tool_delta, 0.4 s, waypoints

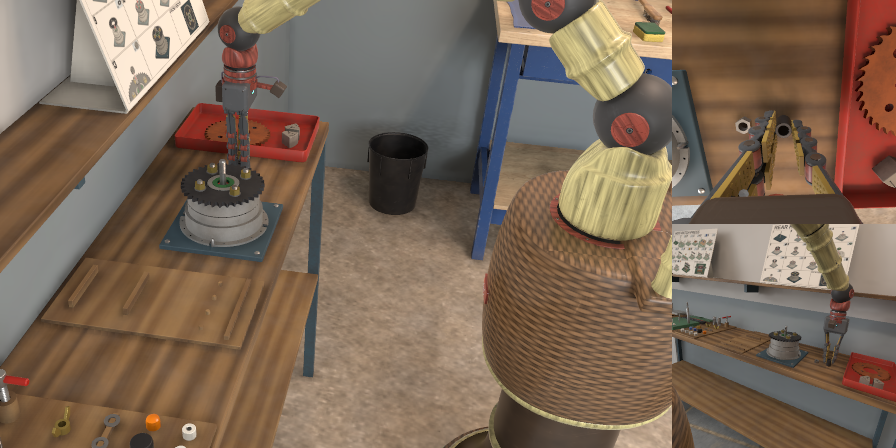R -158 761 1425, 0 100 0, 14 0 99, 18. Base. Camera 800, 3 54 84, 100 -6 0

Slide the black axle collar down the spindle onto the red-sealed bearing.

R499491464500500500495 B500500500
